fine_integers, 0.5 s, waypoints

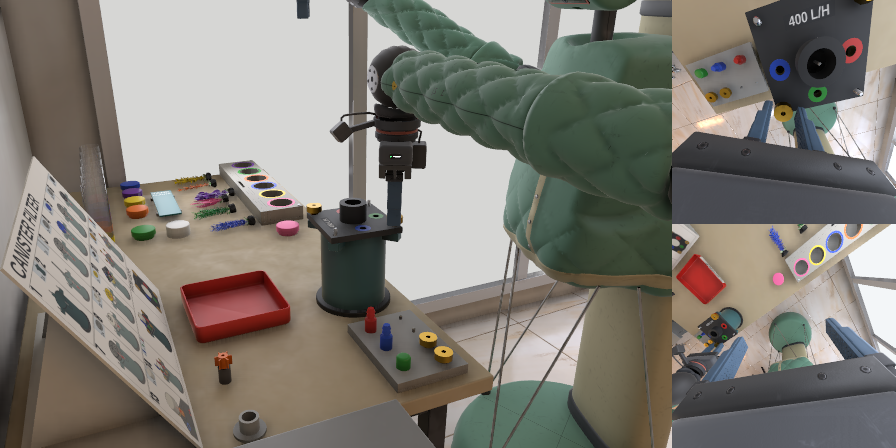R 609 -122 458, 0 0 -100, -9 -100 0, 110. L 495 236 167, 0 0 -100, -22 -97 0, 32. Base. Camera 674 1056 481, -10 -92 -37, -99 11 -1
60855,-12219,45849,-31352,1342,-33,11000,49543,23611,16679,31198,-3520,8,3210,0,0,0

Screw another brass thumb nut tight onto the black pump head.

60884,-12225,45842,-31353,1342,-38,11000,49579,23591,16708,28312,13587,-30,3210,1,-3,2
